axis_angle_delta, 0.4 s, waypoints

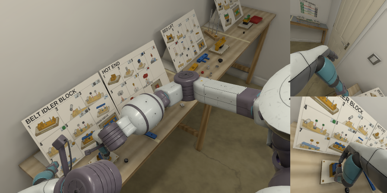R 756 -34 66, 0 0 -100, 76 -65 0, 8, tips 24 38 133, 26 79 135, 9 54 91. L 697 343 424, 66 -44 -61, -42 -89 19, 119, tips 21 14 152, 30 -130 154, 6 -130 154. Base. Camera 294 543 1017, 31 -69 -65, -91 -41 0

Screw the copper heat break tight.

right position: 0.3 -0.1 0.0; rotation: 0.01 0.00 1.00 48.9; gripper: 0.8; thumb: 0.0 -0.1 0.0; index: 0.0 0.0 0.0; middle: 0.0 0.0 0.1
left position: 0.0 0.0 0.0; rotation: 0.65 -0.08 0.75 0.2
base: 0.0 -0.1 0.0
